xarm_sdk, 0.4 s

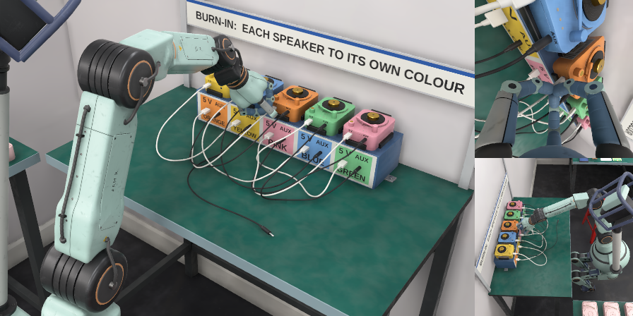R 611 18 122, 62 -19 -76, 40 -76 51, 0, tips 0 -8 133, 5 3 131, -8 5 133. Base. Camera -481 -704 828, 67 50 -54, 60 -80 1
arm.set_servo_cartesian([611.3, 17.5, 121.5, 146.1, -23.1, 42.6])
arm.set_gripper_position(0)
arm.move_thumb(0.0, -8.5, 132.7)
arm.move_index(4.7, 3.4, 130.8)
arm.move_middle(-8.3, 5.3, 132.6)
base.move(0.0, 0.0, 0.0)

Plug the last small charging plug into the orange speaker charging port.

arm.set_servo_cartesian([622.4, 16.6, 121.2, 146.1, -23.2, 42.6])
arm.set_gripper_position(6)
arm.move_thumb(0.0, 5.1, 122.7)
arm.move_index(-9.2, -5.3, 117.9)
arm.move_middle(8.7, -4.9, 117.6)
base.move(-0.2, 0.0, 0.0)
